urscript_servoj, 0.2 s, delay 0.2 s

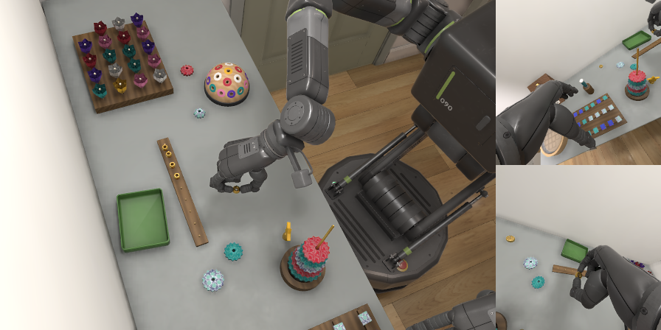R joints 128 21 -114 83 -102 74 -84, 645 -113 169, 9 10 -99, 85 -52 3, 4, tips 18 33 106, 18 60 108, 6 44 68, -10 42 61, -22 40 55. L joints 117 57 -70 95 89 -89 29, 534 277 293, -2 -8 -100, -98 20 0, 96, tips 15 12 123, 21 -106 124, 4 -106 125, -13 -107 122, -28 -104 102. Torso joints 182. Camera 901 168 978, -34 -34 -88, -82 56 9
servoj([2.2283, 0.3712, -1.9933, 1.4437, -1.7725, 1.2892, -1.4595]) # right
rq_move(245) # right
set_thumb([0.018, 0.033, 0.106]) # right
set_index([0.018, 0.060, 0.108]) # right
set_middle([0.006, 0.044, 0.068]) # right
set_ring([-0.010, 0.042, 0.061]) # right
set_little([-0.022, 0.040, 0.055]) # right
servoj([2.0349, 0.9922, -1.2170, 1.6517, 1.5529, -1.5489, 0.5101]) # left
rq_move(0) # left
set_thumb([0.015, 0.012, 0.123]) # left
set_index([0.021, -0.106, 0.124]) # left
set_middle([0.004, -0.106, 0.125]) # left
set_ring([-0.013, -0.107, 0.122]) # left
set_little([-0.028, -0.104, 0.102]) # left
set_torso([0.182])

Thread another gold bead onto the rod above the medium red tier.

servoj([2.3219, 0.2516, -1.8913, 1.3951, -1.6446, 1.3537, -1.5581]) # right
rq_move(252) # right
set_thumb([0.018, 0.034, 0.105]) # right
set_index([0.018, 0.057, 0.106]) # right
set_little([-0.021, 0.040, 0.055]) # right
servoj([2.0295, 0.9928, -1.2192, 1.6530, 1.5510, -1.5442, 0.5103]) # left
set_torso([0.184])
